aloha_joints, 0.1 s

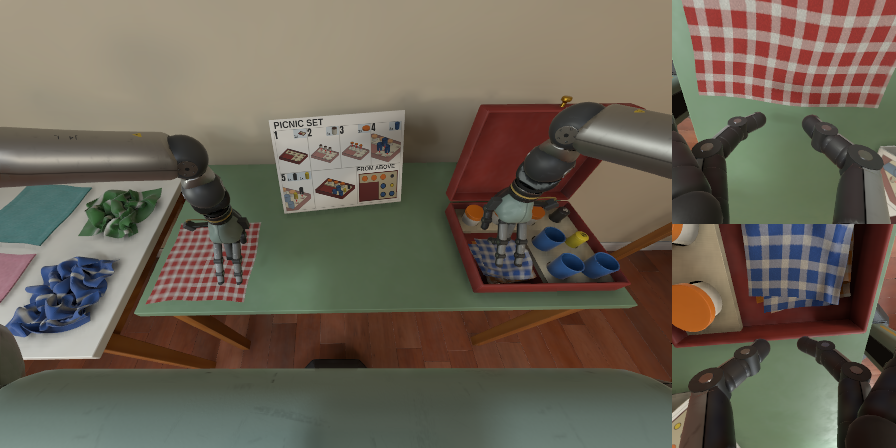R joints 107 63 -120 99 -76 6 -57, 491 -419 122, -3 -1 -100, -100 -2 3, 26, tips 0 -23 145, 23 103 129, 0 21 147, -23 102 129. L joints 104 48 -123 114 -66 0 -27, 464 266 83, -1 1 -100, 100 1 -1, 35, tips 0 27 145, 23 -102 129, 0 -25 147, -23 -102 129. Torso joints 772. Base. Head 0 54. Camera 127 -1 669, 58 0 -81, 0 -100 0
[1.812, 0.841, -2.147, 1.982, -1.154, -0.006, -0.473, 0.28, 0.000, 0.027, 0.145, 0.023, -0.102, 0.129, 0.000, -0.025, 0.147, -0.023, -0.102, 0.129, 1.869, 1.096, -2.092, 1.725, -1.329, 0.107, -0.990, 0.21, 0.000, -0.023, 0.145, 0.023, 0.103, 0.129, 0.000, 0.021, 0.147, -0.023, 0.102, 0.129, 0.772, 0.000, 0.000, 0.000, -0.001, 0.948]

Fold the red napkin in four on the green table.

[1.814, 0.841, -2.146, 1.982, -1.157, -0.004, -0.472, 0.28, 0.000, 0.028, 0.145, 0.023, -0.103, 0.129, 0.000, -0.026, 0.147, -0.023, -0.103, 0.129, 1.871, 1.054, -2.077, 1.821, -1.319, 0.094, -0.845, 0.21, 0.000, -0.023, 0.145, 0.023, 0.102, 0.129, 0.000, 0.021, 0.146, -0.023, 0.102, 0.129, 0.771, 0.000, 0.000, 0.000, -0.001, 0.948]
